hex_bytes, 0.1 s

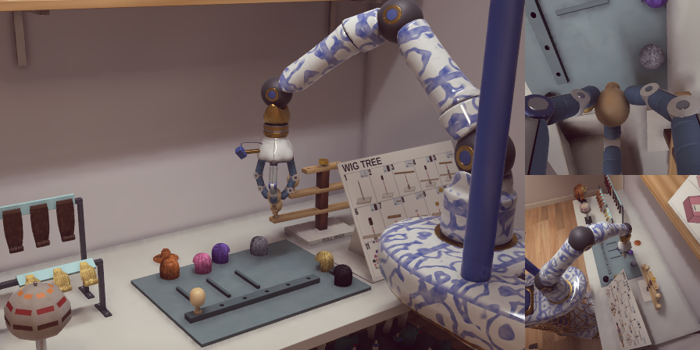R 36 552 1578, 0 100 -1, 12 1 99, 27, tips 0 -22 146, 19 11 146, -18 10 146. Base. Camera 747, 0 30 95, 100 -1 0

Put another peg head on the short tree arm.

79891C78F7EE80F809E8B800800800800800800800800800800800800
